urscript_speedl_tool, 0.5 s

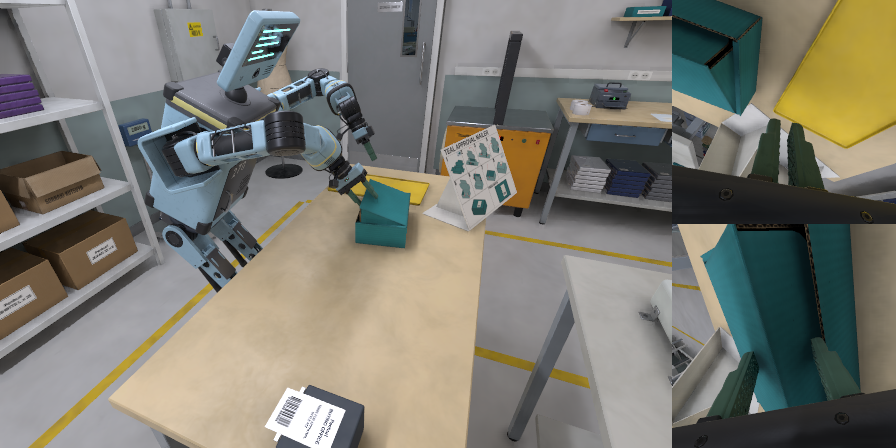R 99 539 1066, 64 75 -15, -73 66 17, 52. L 138 470 1303, 45 85 -27, 22 19 96, 9. Base. Camera 650, -1 51 86, 100 2 0

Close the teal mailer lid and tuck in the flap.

speedl(in_tool([-0.001, 0.031, -0.018, -0.99, 0.00, 0.01]), a=5) # right
rq_move(74) # right
speedl(in_tool([0.000, 0.000, 0.000, 0.00, 0.00, 0.00]), a=5) # left
rq_move(233) # left
set_base([0.000, 0.000, 0.000])
